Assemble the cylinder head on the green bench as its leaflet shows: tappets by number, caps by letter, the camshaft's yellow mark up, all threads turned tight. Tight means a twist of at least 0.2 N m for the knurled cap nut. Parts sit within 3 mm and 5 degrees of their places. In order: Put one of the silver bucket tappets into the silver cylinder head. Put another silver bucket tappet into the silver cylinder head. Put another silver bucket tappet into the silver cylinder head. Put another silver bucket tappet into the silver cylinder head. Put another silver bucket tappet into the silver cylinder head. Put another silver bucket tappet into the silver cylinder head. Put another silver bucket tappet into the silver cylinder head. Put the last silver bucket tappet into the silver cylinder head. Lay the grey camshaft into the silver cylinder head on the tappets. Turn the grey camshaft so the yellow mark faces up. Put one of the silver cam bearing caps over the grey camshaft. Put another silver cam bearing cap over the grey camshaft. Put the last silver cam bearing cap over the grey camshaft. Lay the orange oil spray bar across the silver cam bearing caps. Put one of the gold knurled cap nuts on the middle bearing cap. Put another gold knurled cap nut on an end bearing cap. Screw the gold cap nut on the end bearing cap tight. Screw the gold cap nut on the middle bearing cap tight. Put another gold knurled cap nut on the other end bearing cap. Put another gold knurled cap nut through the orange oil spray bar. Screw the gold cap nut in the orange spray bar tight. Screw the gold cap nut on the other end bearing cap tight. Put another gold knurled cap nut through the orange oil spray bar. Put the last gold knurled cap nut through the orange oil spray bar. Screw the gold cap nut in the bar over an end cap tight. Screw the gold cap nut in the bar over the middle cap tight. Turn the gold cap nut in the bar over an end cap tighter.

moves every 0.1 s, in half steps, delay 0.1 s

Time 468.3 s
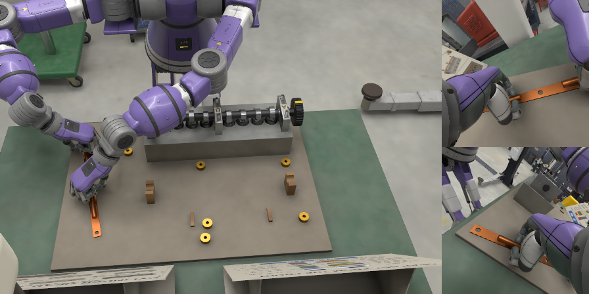C549 R402745458500600500599500513001t518534606i519558607m506543573r490540566e348676514 L413745420500600500584500554002t517466606i519442607m506456574r490459566e491687478

Rm500500497r500500497 Lt502485492i502513492m500500497r499500497
Ri503487493m500500497r500500497 Lt502486493m500500497r499500497
Rm500500497 Li500513493m500500497
R500500500m500500497r500500497 L501498498m500500497r500500497
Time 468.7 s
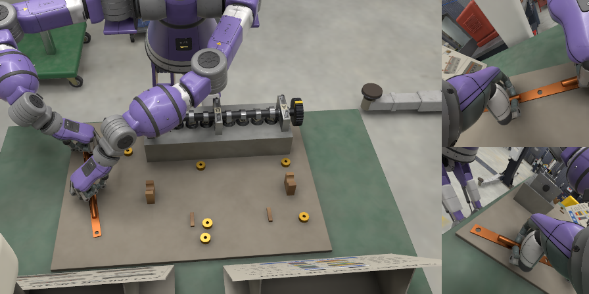C549 R402745458500600500599500513000t517535606i518558607m506543569r490540561e348676514 L413745421500600500584500554000t516465606i519443607m506456570r490459561e491687478

R500492500m500500497 L501490498m500500497r500499497
R500482500m500500497r500501497 L501480498
R502470501 L501470498i503513491m500500497r500499497
R504462502m500501497r500501498 L504462500498496499500
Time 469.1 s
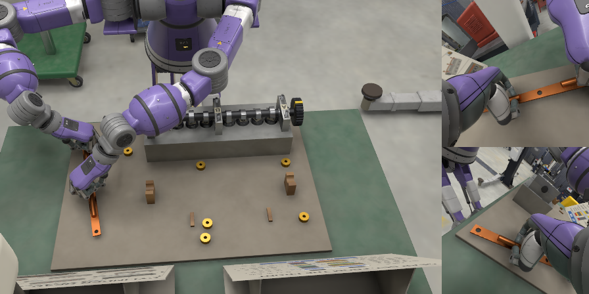C549 R402742458500600500599500513000t517535606i518558608m507543566r490541558e348676515 L413742421500600500584500554000t516465606i518443608m507456566r490458558e492686478

R512454503500492500500 L523454504500490500500
R524448506500484500500 L545448512500484500500t505486492m500499498r500499499
R535446509499476502500i503486491m500501499r500501499e508480477 L569448518500476500500
R543448511499472502500 L582448523501470498500e601458484
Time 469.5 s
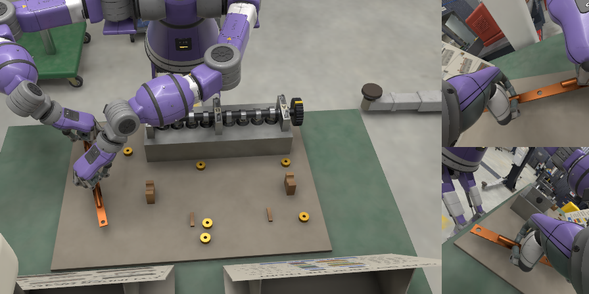C549 R405733459501600500598499521001t517535606i518558608m507544563r490541557e348675514 L418733422499600500580501560001t516465606i518443608m507456564r490457556e500680475

R546452510500470500500 L585452525501468498500e595462492
R547456508500470500500 L585454525501468498500e586460499
R548454506500470500500 L587454526501468498500e585460505
R549454504500468500500 L586454528501466498500e577458510
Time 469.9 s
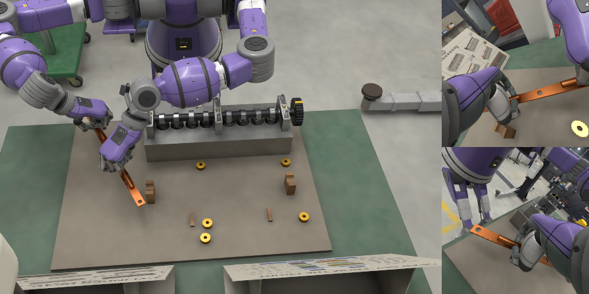C549 R415723460500600500591500541001t518535606i519558608m507545563r490542556e351670507 L435723428500600499565501576001t516465606i519443608m507455563r490457556e520672473

R551454503500468500500 L588454528501466498500e577462515
R549452502500470500500 L585450530501468498500e571462518
R551454503500470500500 L585456531503468499500e567466521
R553452500500468500500 L585452531503466499500e563460526
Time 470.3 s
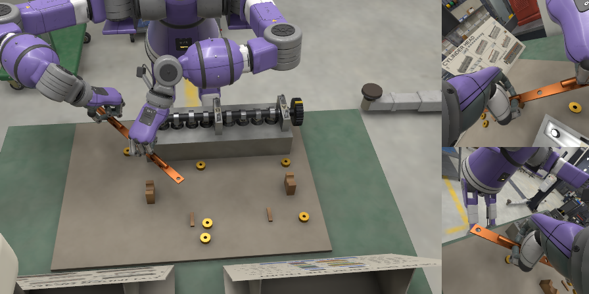C549 R425714461500600500580500561001t518535606i519558608m507545563r490542556e357666498 L453714434499600499547501588001t516465606i519443608m507455563r490457556e536665476

R555458499500468500500 L585456531503466499500
R558460498500468500500 L586456532501466498500
R558476498500468500500 L585474536502466496500
R561480497500468500500 L585480536501464498500
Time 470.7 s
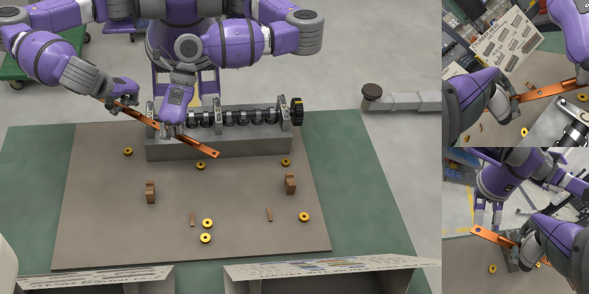C549 R437705461500600501563499577001t518535606i519558608m507545563r490542556e367662487 L470705441499600499525501597001t516465606i519443608m507455563r490457556e549658481

R563488497498468499500 L584488538503464499500e554484535
R565490496498466499500e569486454 L584490538503464499500e553486537
R568492495498466499500e579484456 L584492538501466498500e551490538
R569492494499468502500e579486461 L582490537501466498500e548492539
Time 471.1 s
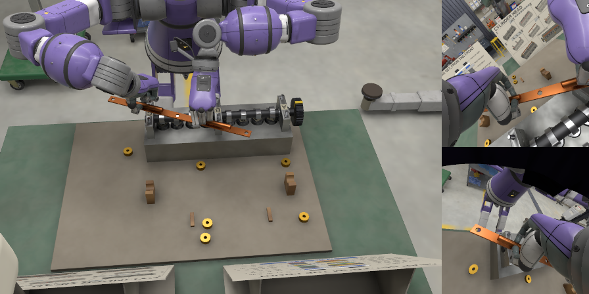C549 R450703460500600501543499590001t518535606i519558608m507545563r490542556e380660477 L487703449499600499501501600001t516465606i519443608m507455563r490457556e561656489

R569494494499468502500e582494464 L579494538503466497500e543484541
R569492494498468499500e585494468 L579492540503464499500e541482545
R570494494498468499500e586494475 L577492539501466498500e541490545
R568498495498470499500e584498479 L571496536501468498500e537498541
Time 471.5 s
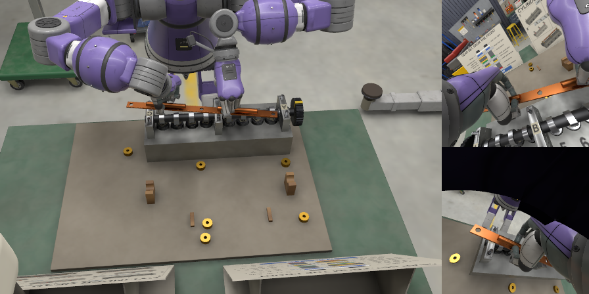C549 R464701459500600501521500598001t518535606i519558608m507545563r490542556e398658470 L503701457499600499477501597001t516465606i519443608m507455563r490457556e570653498

R550512496500478500500e561506486 L552514526503476499500e523506526
R528524497500488500500 L528524515503486499500
R508524497498496499500 L510524507
R501516498 L504516502501496498500
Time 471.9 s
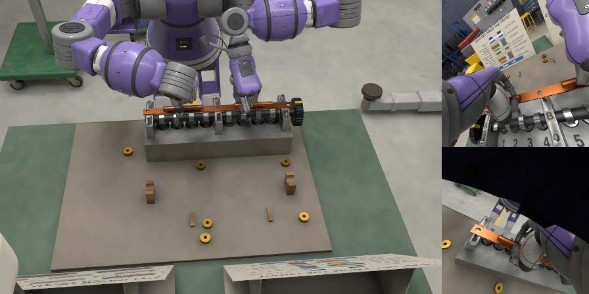C549 R473705458500600501507499600001t518535606i519558608m507545563r490542556e412659467 L512704461500600500464500593001t516465606i519443608m507455563r490457556e576654504

R499506502 L500508500
R499502502 Lt506486493
R498500499500500500500
hold
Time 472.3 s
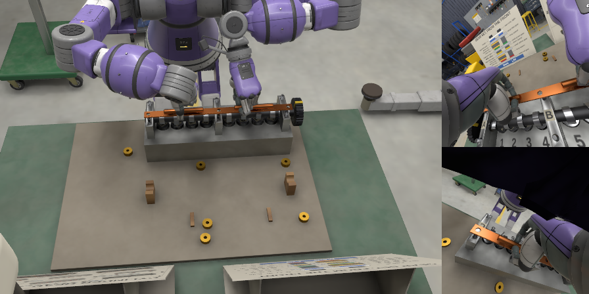C549 R473706458500600500507500600001t518535606i519558608m507545563r490542556e412660466 L512706461500600499463500593001t516465606i519443608m507455563r490457556e576655503

hold
R499498502
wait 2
R500500500 L501502498
R499504502 L501508498
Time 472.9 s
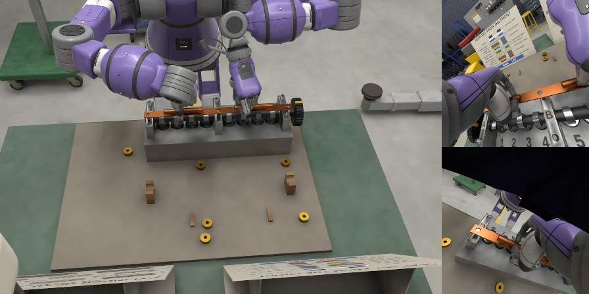C549 R473706458500600500506500600001t518535606i519557608m507545563r490542556e412660466 L512706461500600500463500593001t516465606i519443608m507455563r490457556e576655503

R499510502 L500512500
R498512499 L500514500
R498514499 L500516500
R500514500 L502514501
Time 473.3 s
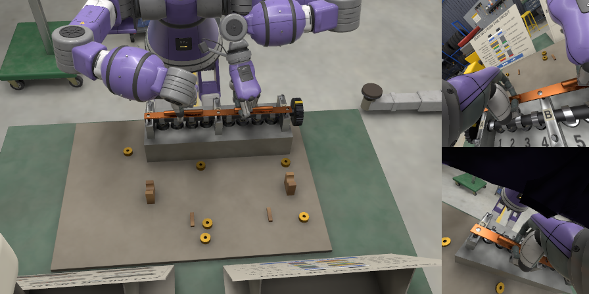C549 R473708458500600501506499600001t518535606i519557608m507545563r490542556e411661466 L512708461500600499463500593001t516465606i519443608m507455563r490457556e576657503

L502508501
R500502500
L500500500
hold
R499500502
R499504502 L502506501
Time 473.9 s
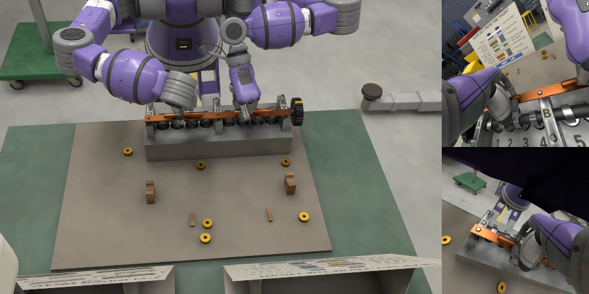C549 R473710458500600500506500600001t518535606i519557608m507545563r490542556e411662466 L512710461500600500463500593001t517465606i519443608m507455563r490457556e576658503

R500510500 L502510501
R500514500 L500514500
R498514499t502510495i502490494r500501500 L501514498t505489495i502511493
Rt501504498i501496498r500501500 L500510500t502496499i501504498
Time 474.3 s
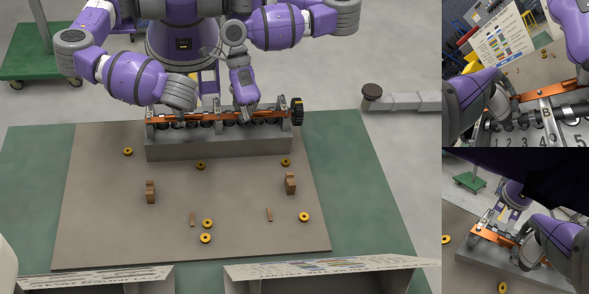C549 R473712458500600501507500600001t518535606i519557608m507545563r490542556e411663466 L512712461500600500463500593001t517465606i519443608m507455563r490457556e576659502

R499502502t500499500i500501500r500499500 Lt500501500i500499500
Rr500499500 Lt499501500
R500500500t500498500i499502500 Lt499502500i499498500
Rt500498500i499502500 Lt500503500i499497500
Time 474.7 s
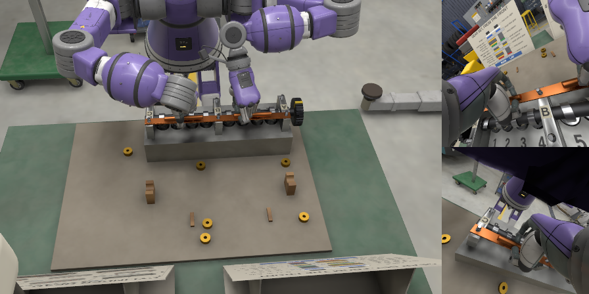C549 R473713459500600500507500600003t518534606i519559608m507545563r490542556e411664466 L512713461500600500463500593003t516466606i519442608m507455563r490457556e576659502

Rt500494500i499507500m500499502r500500502 Lt501506501i499493500m500500502r500501502
Rt500493501i499508500m500499505r500499505 Lt501508501i498490500m500501505r500501505
Rm500500506r500499505 Lt501505501m500500506r500501505
Rt499498500m500500506r500499506 Lt500502499i499497500m500500506r500501506
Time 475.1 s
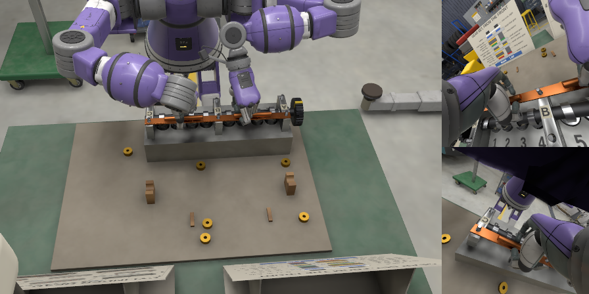C549 R473713458500600500507500600011t518528607i518565608m507544565r490542558e411664466 L512713461500600500463500593012t517472607i518435608m507456565r490458558e576659502

R500498500m500500506r500499505 L500496500m500500506r500501505
R500486500m500499505e502488501 L500486500i500501500r500501504
R500470500r500500502e500474504 L500470500i500501500
R500448500 L500448500m500500501
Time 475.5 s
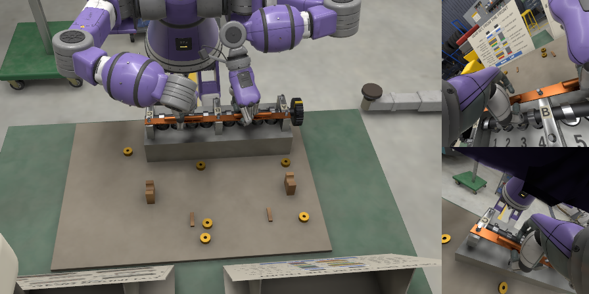C549 R473712458500600500507500600015t517526607i518568608m507544573r490540565e411663466 L512712461500600500463500593015t517474606i517432608m507456573r490459565e576659502

R500432500r500500501 L500432500r500500501e499462513
R500436500 L500436500e499464513
R500452500 L500452500
R500476500 L500476500
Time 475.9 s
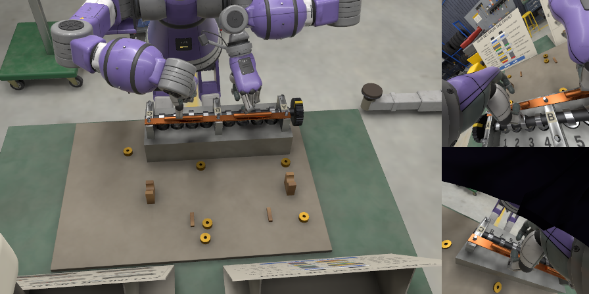C549 R473700458500600500507500600014t517526607i518568608m507543574r490540566e412656467 L512701461500600500463500593015t517474606i517432608m507456574r490460566e576653504

L500492500
hold
R500500500
hold
Lt501502505i500496506m499500505
Lt501512514i500484515m499498521
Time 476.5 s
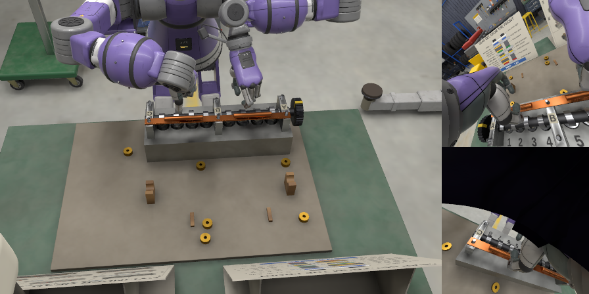C549 R473697458500600500507500600014t517526607i518568608m507543574r490540566e412655467 L512697461500600500463500593015t517474606i517432608m507456574r490460566e576651505

Lt501525517i504471516m498478542
Lt500530512i506469509m500445544
Lt500525504i505482503m501447528
Lt498513500i503495500m502464509
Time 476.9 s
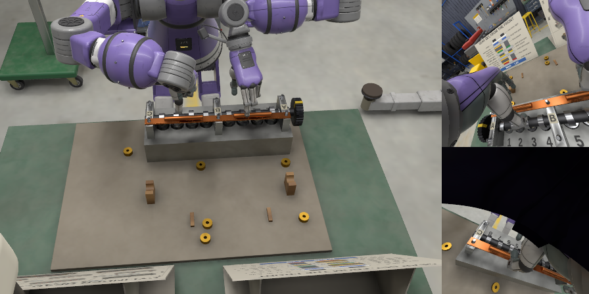C549 R473697458500600500507500600014t517526607i518568608m507543574r490540566e412655467 L512697461500600500463500593064t518498624i520403625m504435617r490460566e576651505

Lt497506499i502498500m501483500
hold
hold
Rt501498504i499504506m499500505
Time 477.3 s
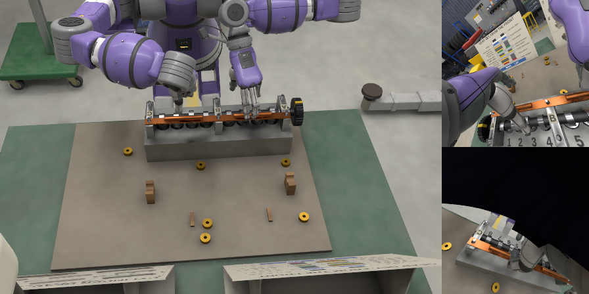C549 R473697458500600500507500600014t517526607i518568608m507543574r490540566e412655467 L512697461500600500463500593096t515511623i524396625m506395626r490460566e576651505

Rt501488513i500515515m499502521 Lt500501500i500499500
Rt500474517i503528516m498522542
Rt499468512i505530509m500555544
Rt499475504i506521501m501553528
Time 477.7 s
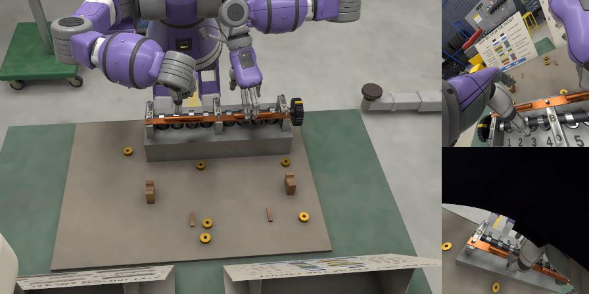C549 R473697458500600500507500600036t518514620i517585623m505546598r490540566e412655467 L512697461500600500463500593096t515513623i524394624m506394625r490460566e576651505

Rt498488499m502536509
Rt498495499m501518500
Ri501501500
Rm500505499
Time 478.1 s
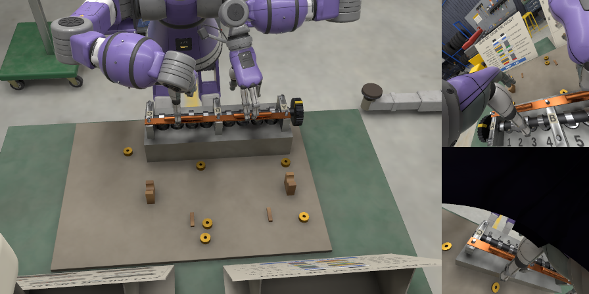C549 R473697458500600500507500600096t516489624i523605624m506601626r490540566e412655467 L512697461500600500463500593096t515512623i524394624m506394625r490460566e576651505

R498500499500504500500t500509501i500490501m500494499 L498500499500504500500t500493501i500505501m500505500
R494500499500510500500t500514501i500488501m500488500 L495500496499510502500t500488501i500510501m500510500
R489502500500518500500t500515501i500488500m500488500 L492502494499520502500t500485501i500512501m500512500
R482502501500528500500t500512500i500489500m500487500 L488504492498528504500i500512500m500512500
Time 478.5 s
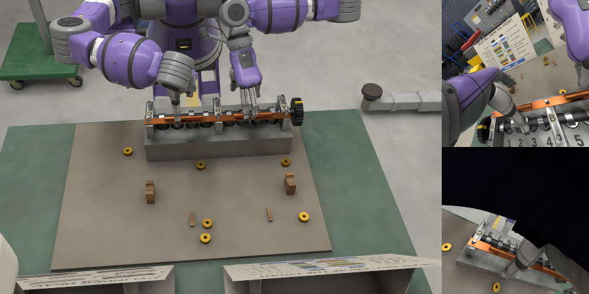C549 R473697458500600500510500600087t515496624i523597625m506600625r490540566e411655467 L512697461500600500466500594093t515507624i524400625m506399625r490460566e576652505

R477502498500534500500t500512500i500487500m500488500 L484504491500534504500i500511500m500512500
R475502497500536500500t500513500i500487500m500488500e448496514 L483504488500538504500i500511500m500512500
R477502498500536500500t500512500i500488500m500488500e449494516 L483504488500538504500t500499498i500511500m500512500
R476502500500536500500t500510500i500494500m500488500e448494518 L483504488500538504500t500493500i500512500m500512500
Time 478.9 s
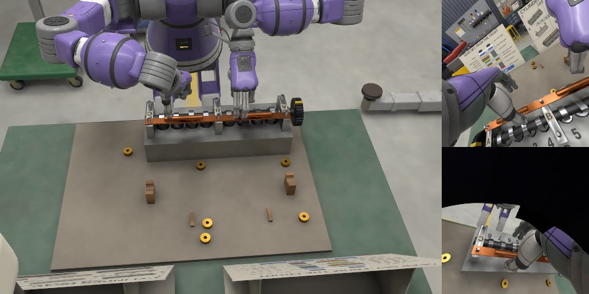C549 R468698458500600500532500595055t515512625i523582625m506584625r490540566e402656469 L509698459497600500488500599066t515495625i524415626m506414625r490460566e579655507

R476504500500536500500t500502500i500495500m500495500 L483506488500538504500t500488500i500506500m500507500
R475502497500538500500t500502500i500496500m500496500 L484502486499538506500t500489500i500506500m500505500
R475504497501536498500i500498500 L485506489500538504500t500490500m500503500
R475502497501536498500t501511498i500495499m500494499r500500498 L483504488500536504500t500499500i500504500m500503500
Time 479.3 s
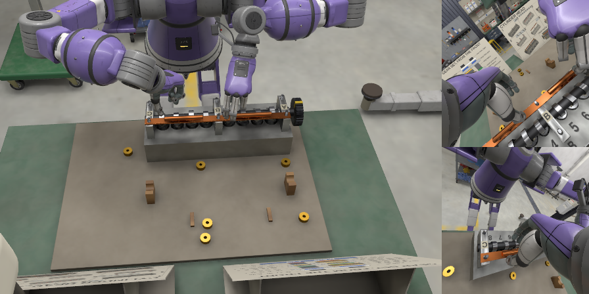C549 R463698458500600500556500583039t515520625i523573625m506574625r490540566e391655473 L505699456494600501516500599045t515485625i524425626m506426625r490460566e582659510

R474502499500538500500t500502500i500499500m500499500r499500500 L483504488500538504500t501490498i499507498m500507498r500500498
R474504499500538500500t500499500r500500501e454492530 L483502488502538505500t500497500i500500499m500501500r501500500
R476504500500536500500r500500501e456494531 L483504488502538505500t500493499i500502499m500502499r500500499
R477502498500536500500e457496531 L482504487502538505500t499501501i500496501m500497501r500500501e494504489
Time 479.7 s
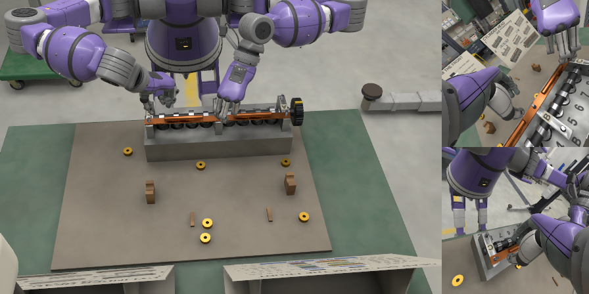C549 R458699457500600500576500565032t515524624i523571625m506571625r490540566e381655478 L502700454492600504542500591031t516477624i523432624m506431624r490460565e582662509

R477502498500536500500 L483504488503536503500i500498501
R475502497500536500500 L483504488503538503500
R474504499500536500500 L482506487503538503500t500501500
R475504497500538500500 L482506486503538503500
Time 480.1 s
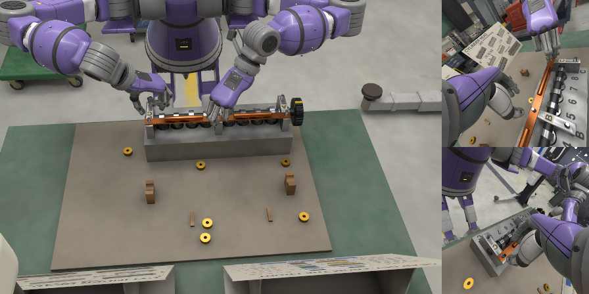C549 R453699457500600500590500544035t515522624i523571625m506572625r490540566e373655484 L498701452491599508565500576035t515478625i523428625m506429625r490460566e581663507

R477502498500536500500 L483506488503538503500
R477502498500536500500 L483510488503538503500
R476502500500538500500e468496538 L482516487504538502500
R474502499500536500500 L482524487504538502500
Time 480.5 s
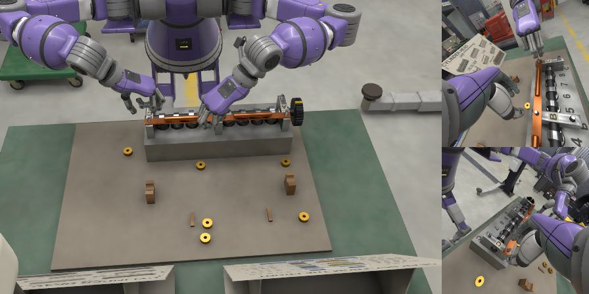C549 R448700457500600500598500518035t515522624i523571625m506572625r490540566e365656491 L494702449491599513583500556035t515478624i524428625m506428625r490460566e577667501

R474502499500538500500 L482530487504538502500
R475504497500536500500 L482534487504538502500e468520468
R477504498500536500500 L482534487504538502500
R477502498500536500500 L483536488504538500500
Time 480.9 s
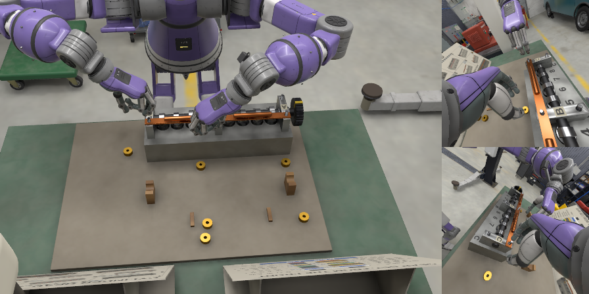C549 R443701457500600500600500492035t515522624i523571625m506572625r490540566e359656499 L491708447494598517595500531035t515478624i524428625m506428625r490460566e570671493

R476502500500538500500 L482534487504538500500
R474506499500538500500 L482534487503538499500
R474512499499536502500 L483544490503534499500
R477522498499536502500 L486566492503526499500
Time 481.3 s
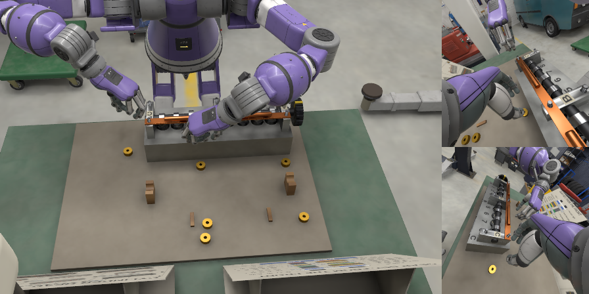C549 R438701456500600500594500466035t515522624i523571625m506572625r490540566e354658505 L487715444499598521600500504035t515478624i524428625m506428625r490460566e561676486

R478542499500532500500 L492578494502518501500e473534486
R483568499500526500500 L497572497
R487590499500518500500 L500548500
R496600500 L500522500
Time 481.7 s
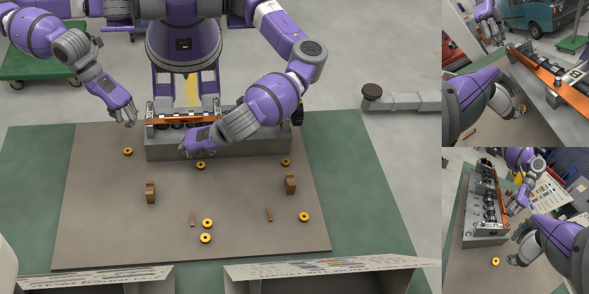C549 R433710456500600501584501445035t515522624i523571625m506572625r490540566e351662510 L485729443502597523600500490035t515478624i524428625m506428625r490460566e555683483

R499596502 L500506500
R499578502
R500548500
R500522500
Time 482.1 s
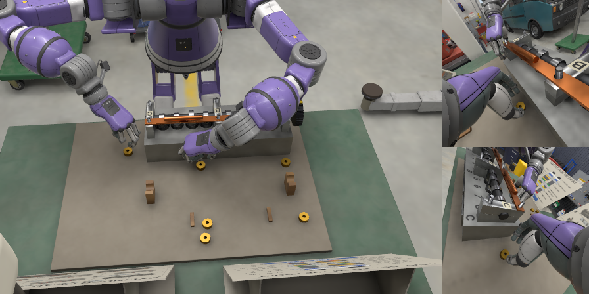C549 R433729456500600501582501442035t515522624i523571625m506572625r490540566e351668509 L485732443502597522600500490035t515478624i524428625m506428625r490460566e555684483

hold
hold
R498512499 L499512497
R499524497498500499500 L497524497501502498500
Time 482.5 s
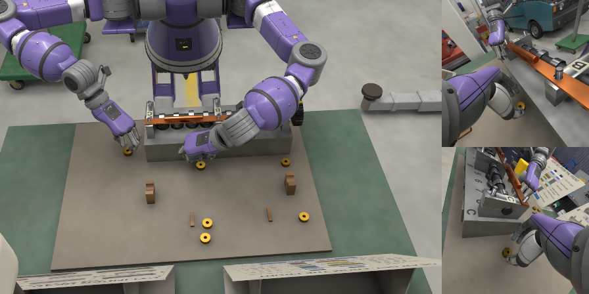C549 R433732456500600500582500442035t515522624i523571625m506572625r490540566e351669508 L485732443502597522600500490035t515478624i524428625m506428625r490460566e555684483

R499534497 L497534497
R501534498 L497532497
R500532500 L498530499
R500524500e502502495 L500524500
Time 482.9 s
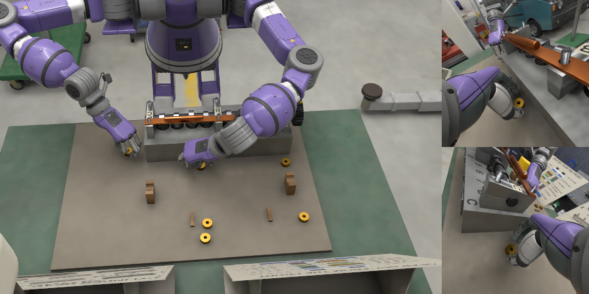C549 R433738455500600500582500442035t515522624i523571625m506572625r490540566e351671507 L485738443503597523599499490035t515478624i524428625m506428625r490460566e553687482

R500514500e502498496 L500514500
Re501498498
hold
Rt500503500i500498500m500497500 Lt500497500i500503500m500502500
Rt500508500i500492500m500492500 Lt500491500i500508500m500508500
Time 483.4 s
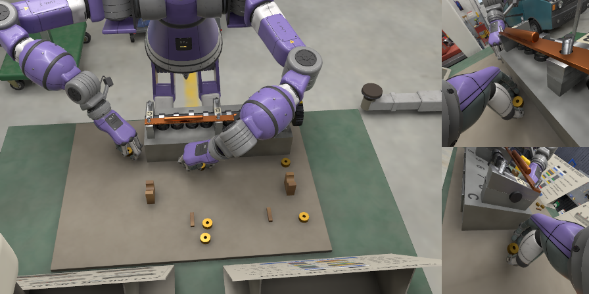C549 R433741455500600500582500442035t515522624i523571625m506572625r490540566e352671506 L485740443503597523599500489035t515478624i524428625m506429625r490460566e553688482

Rt500503500i500499500m500499500 Lt500497500i500501500m500501500
Rt501508498i500497499m500498499r500500499 Lt501493498i500503499m500504499r500500499
Rt501514497i500496499m500496498r500500497 Lt501489497i500505498m500506498r500500497
Rt501514497i500494499 Lt501488497
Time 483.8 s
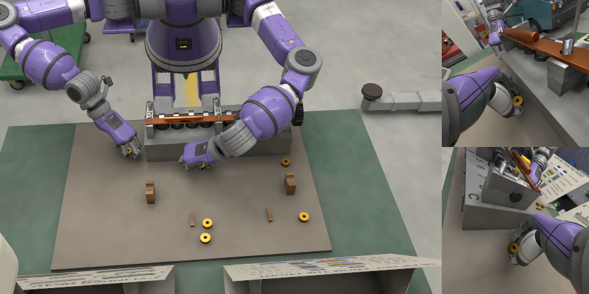C549 R433741456500600500582500442029t515524624i523568625m506568625r490540566e352671506 L485740443503597523599500489026t515473624i524432625m506432625r490460566e553688482

Rr500500497 Lt500493499m500504500r500500497
Rm500497499r500500497 Lt500496499i499503500m500502500r500500497
R499498502i499495499m500496499 L500498500t501496499i499504500
R500480500r500500497 L500484500t501494498m500503499r500500497
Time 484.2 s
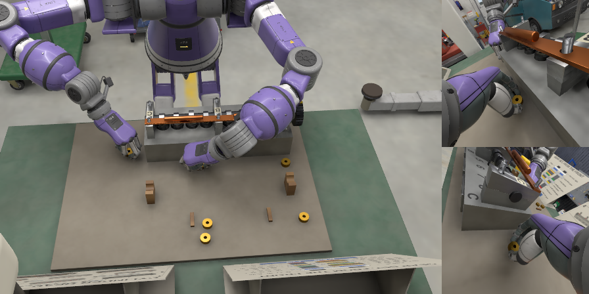C549 R433741455500600500582500442019t516532623i524566625m506566624r490540562e352671506 L485740443503597523599499490019t515469623i524434625m506435625r490459562e553688482

R500456500t500507499 L500462500t501495499m500502499
R504422502500494500500m500496499r500501497 L500430500m500503500r500499497e506462496
R507400508500488500500t500508498 L501408503e508450497
R514388513500478500500 L504396511500496500500t501494499i499504499r500499498e519448506
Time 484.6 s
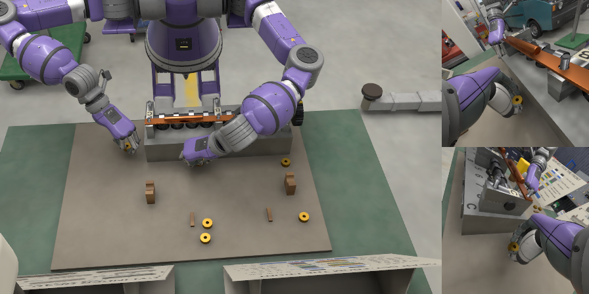C549 R433733455500600500582500443019t515531624i523565625m506565624r490541559e351669508 L485733442503597523599499489019t515469624i524435625m507435625r490459559e553685482

R516392518500470500500t501509498i499495499m500495499r500501498 L507398523502490501500e527452512
R521414521502466501500 L513402534502484501500e540454522
R523436521502462501500 L517408545500480500500t501492498i500505498m500504498r500499499e552456534
R523454521500460500500 L523424561500474500500t501491498i499506499e567466550
